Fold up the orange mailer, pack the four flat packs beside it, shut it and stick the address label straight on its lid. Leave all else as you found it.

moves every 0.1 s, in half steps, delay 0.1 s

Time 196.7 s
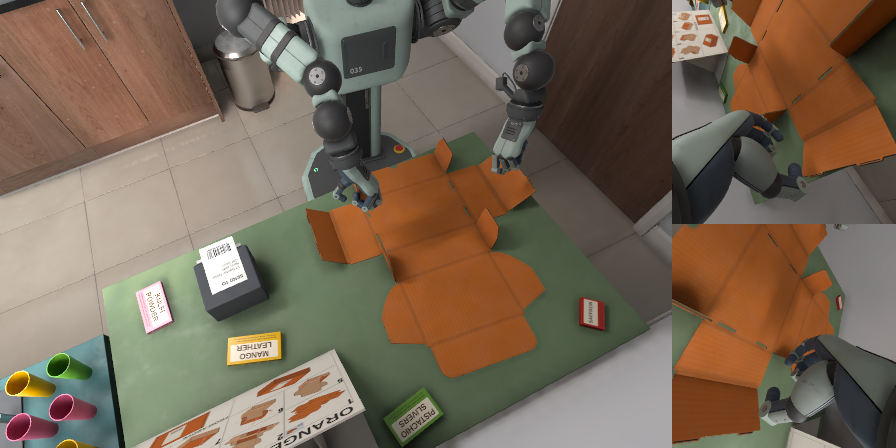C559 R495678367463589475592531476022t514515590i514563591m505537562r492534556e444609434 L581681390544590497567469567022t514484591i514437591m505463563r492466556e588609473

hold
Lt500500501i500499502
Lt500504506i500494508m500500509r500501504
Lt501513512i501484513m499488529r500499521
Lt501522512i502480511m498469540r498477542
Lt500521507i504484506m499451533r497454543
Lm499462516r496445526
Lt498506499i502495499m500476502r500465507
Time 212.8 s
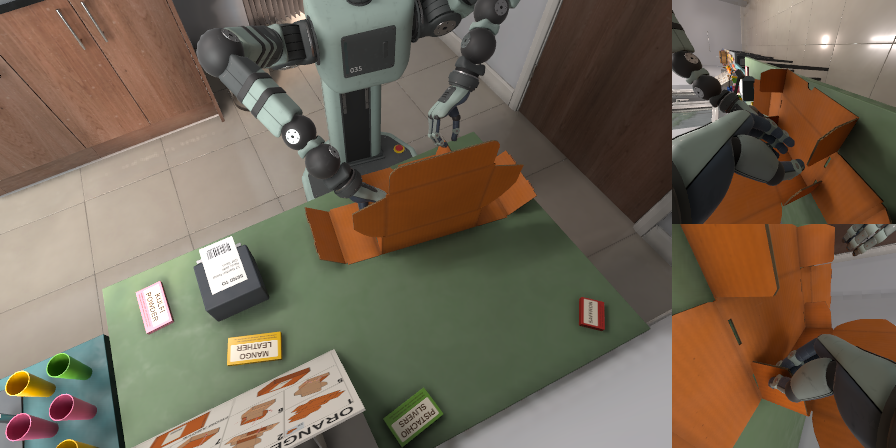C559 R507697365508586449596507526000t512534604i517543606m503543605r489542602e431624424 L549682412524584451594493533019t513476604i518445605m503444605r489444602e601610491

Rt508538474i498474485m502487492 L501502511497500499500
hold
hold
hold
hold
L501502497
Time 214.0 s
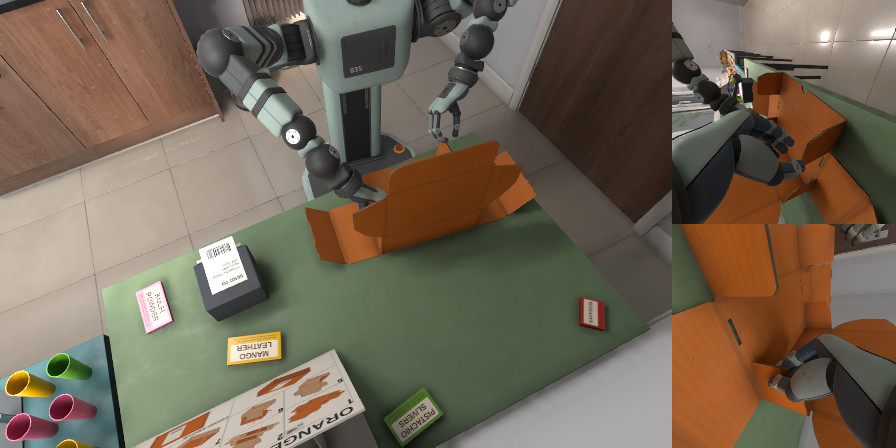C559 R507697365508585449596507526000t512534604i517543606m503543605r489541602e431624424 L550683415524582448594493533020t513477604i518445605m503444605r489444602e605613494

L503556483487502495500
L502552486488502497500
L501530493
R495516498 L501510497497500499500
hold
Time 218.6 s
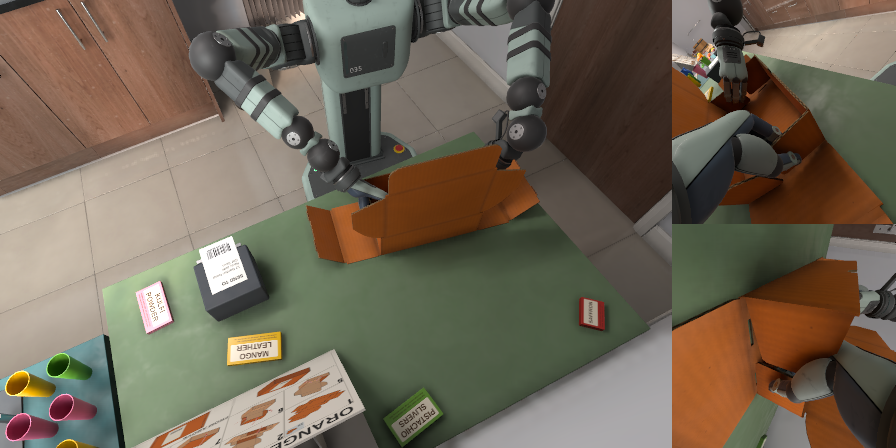C559 R507699365510567426598505518000t509531604i519542605m504542605r490541602e426626425 L556698390504598518596492526000t513468605i518458605m503458604r490458602e589629454

L501516506
Rt505515495
hold
Rt506519493i499491496m500496498r501497499 Lt505468482i497519490m501507496r501504498
Rt508531484i498484492m500492496r501495498 L499514503t507461474i497523486m501510495r501506497
Rt510541473i497477486m501489493r501494497 L500512500t505468482i497518490m500507496r501504498
Rr501494497 L500512500t501489496i499506498m500502499r500501499
Rr502493497 Lt499500500i501499500m500499500r500499500
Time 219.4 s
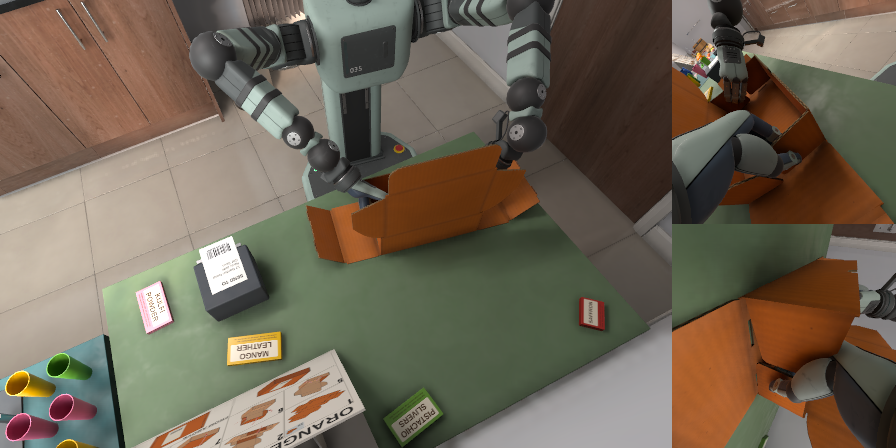C559 R507699365510567427598505517000t509532604i518542605m502542604r489541602e427626425 L556698390504598519596491526000t514467604i518458605m503458604r490459602e589629453

Lt499501500
Li501499500m500499500r500498500
Lt500500499i500499500m500498500
Lt500502500i500497500m500496500r500496500
Lt500506499i500491499m500492500r500491500
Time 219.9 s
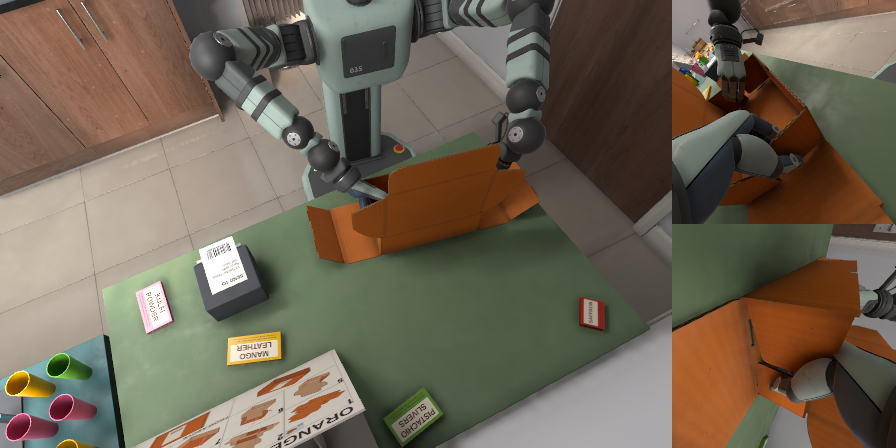C559 R507699365510567427598505517000t509532604i518541605m502541604r490541603e426626425 L556700390504598519596491526001t513470605i519456605m503456605r490457602e589629453

Lt499507499i499488499m500492500
Lt499504500i499492500r500492500
Li499497501m500496501
Lt500499501
L499494498t500501500i500499500m500496500r500497500
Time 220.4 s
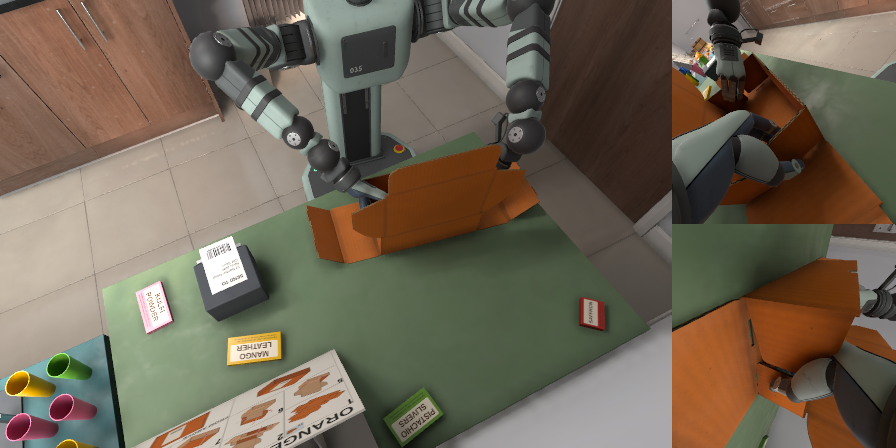C559 R507699365510567427598505517000t509532604i518542605m502541604r490541603e426626425 L556700390504598519596491526017t512476604i518445605m503447605r490447602e589629453

L498462496t500504500i500496500m500495500r500495500
R496524500496500502500 L498428492
R495522498494500501500 L505418493493500503500
R495522498489500501500 L513428496483498506500
R494520496487500500500 L522452500475498508500
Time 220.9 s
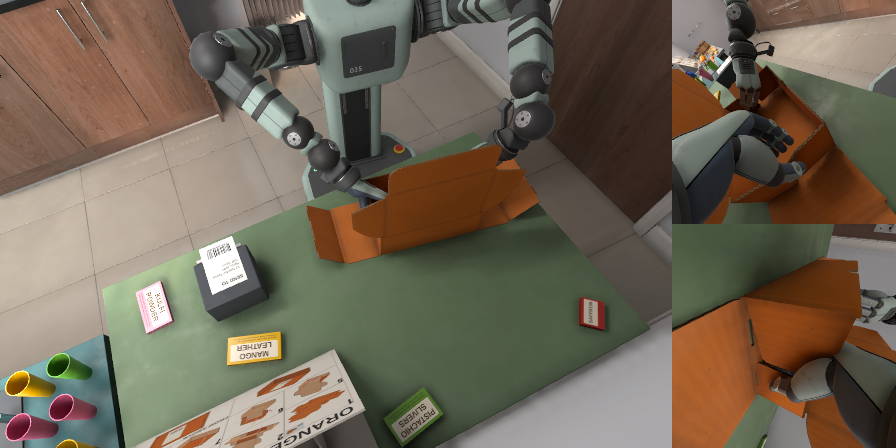C559 R507699365510566426598505517000t509532604i518542605m502541604r490541603e426626425 L556687389503599516596493526025t512479605i518442606m503442605r490442602e587625456

R494520496486500498500 L528472502469500510500
L530484503468500511500
L530488503467498509500e558512548
L530492503467498509500
L531494505468498511500t500499500i500501500m500501500r500501500
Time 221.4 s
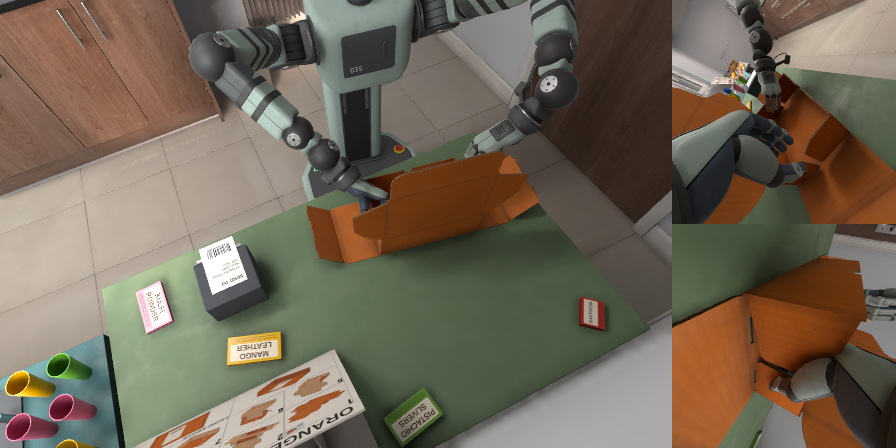C559 R508698365510563423598505517000t509532604i518542605m502542604r490541603e426626425 L564679389494599488596509527025t512480605i518442606m503442605r490441602e601623469

L536496505468498511500
L540500505469498515500
L553514508474500519500
L567528510481500525500
L573538509489500528500
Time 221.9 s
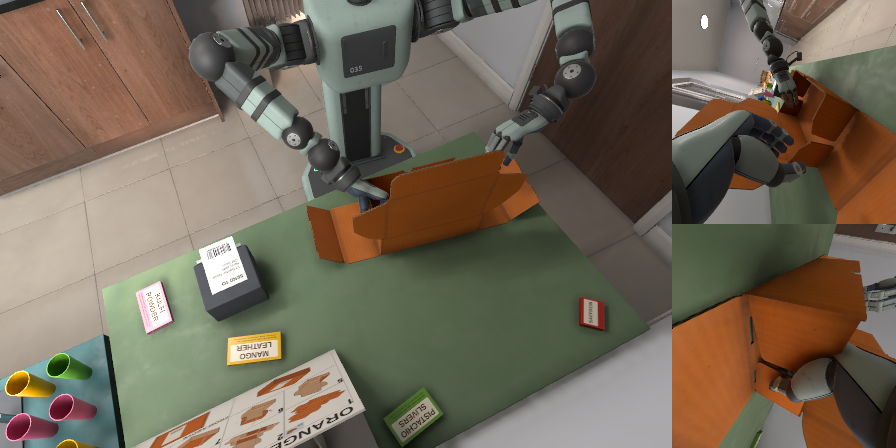C559 R507698365510563423598505517000t509532604i518542605m502542604r490541603e426626424 L575679389482590460593529523024t512479605i518443606m503443605r490442602e615632482

L576546510492502530500
L578548509495502531500
L573546509497502530500
L545530507
L512510503500500504500
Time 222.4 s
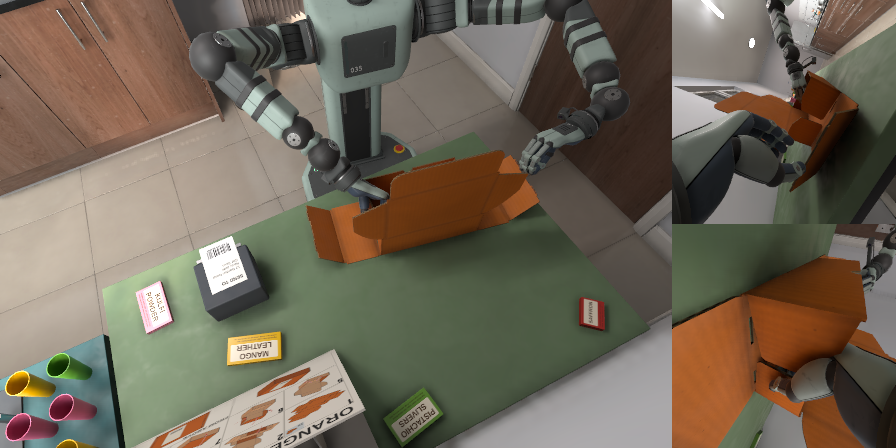C559 R508698365510563423598505517000t509532604i518542605m502542604r490541603e426626424 L595690392458578454581555520023t512479605i518443606m503443605r490442602e623652485

hold
hold
L497500499500500500500
hold
hold
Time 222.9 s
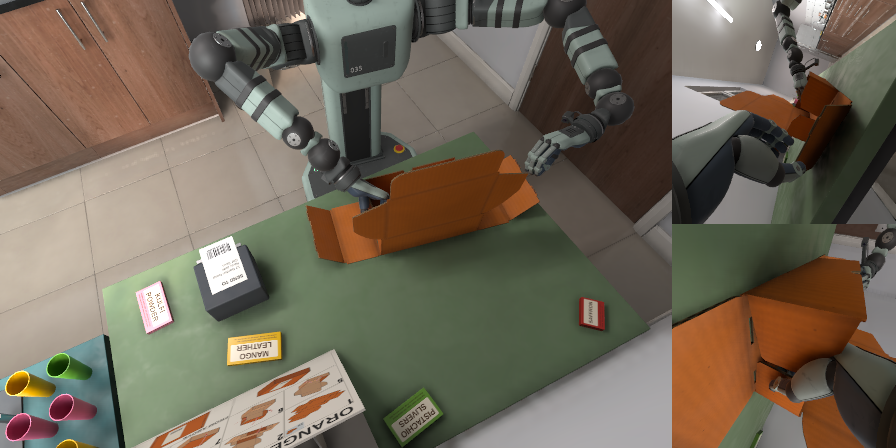C559 R508698365510563423598505517000t509532604i518542605m502542604r490541603e426626424 L597691393456577454580557519023t512479605i518443606m503443605r490442602e624654485

L482512495t500498500i500501500r500502500
L467526491t501493499i500504499m500502500
L462530489t500498500i500502500m500501500r499500500
L466526490m500501500r499500500
L477516493i500499500
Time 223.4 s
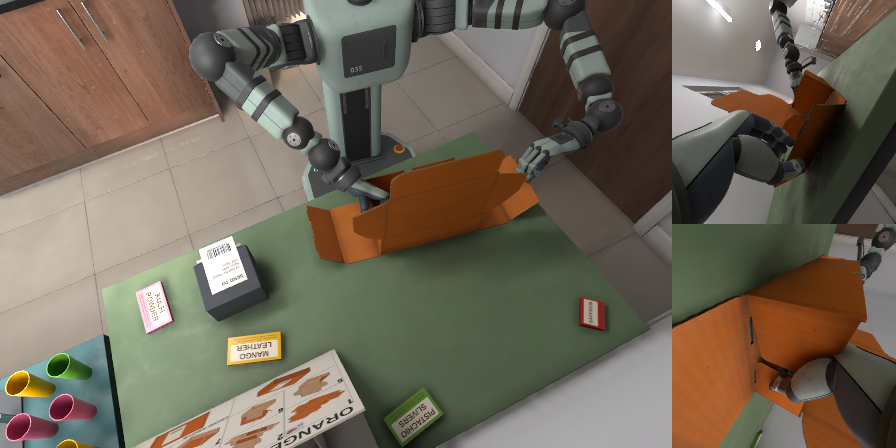C559 R508698365510563423598505517000t509532604i518542605m502542604r490541603e426626424 L592696391456577454580557519018t513475604i518445605m503444605r490444602e623655483

Lr500501500
Lt500501500
Lt500498500i500501500m500502500
Lt500495500i500504500m500505500r500504500
hold
Lt500495500i500504500m500505500r500504500
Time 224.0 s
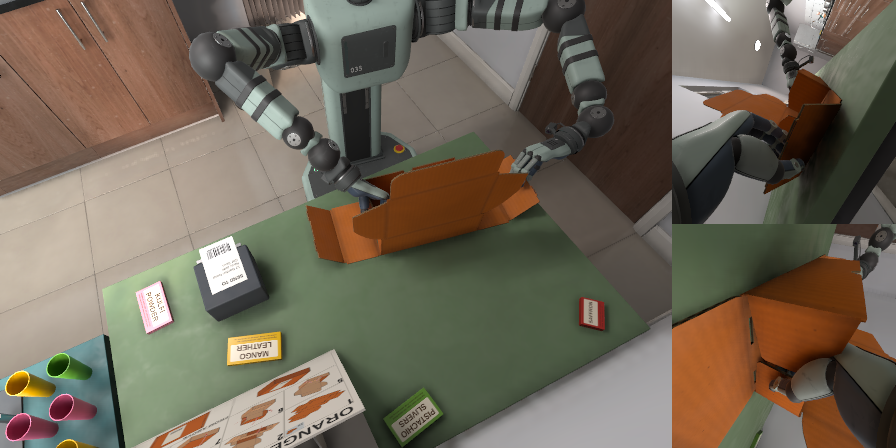C559 R508698365510563423598505517000t509532604i518542605m502542604r490541603e426626424 L589698390456577454580557519015t513474605i518447605m503447605r489446602e623655482

Lt500495500i500504500m500505500r500504500
Lt500495500i500504500m500505500r500504500
Lt500495500i500504500m500505500r500504500
Lt500495500i500505500m500505500r500505500
L495498498501500497500t500495500i500505500m500505500r500504500
